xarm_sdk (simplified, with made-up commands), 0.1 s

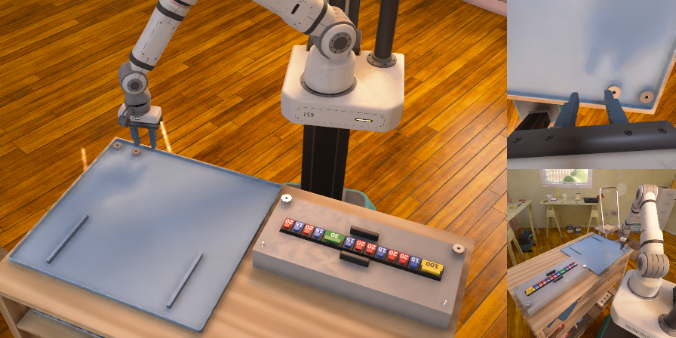R 311 -492 870, 0 1 -100, -2 -100 -1, 38. Base. Camera 1563 72 2003, -72 -14 -68, -18 98 -2
arm.set_servo_cartesian([310.9, -492.3, 869.6, -179.4, -0.1, -1.0])
arm.set_gripper_position(297)
base.move(0.0, 0.0, 0.0)

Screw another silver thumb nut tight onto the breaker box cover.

arm.set_servo_cartesian([298.6, -524.9, 861.3, -179.9, -0.2, 2.3])
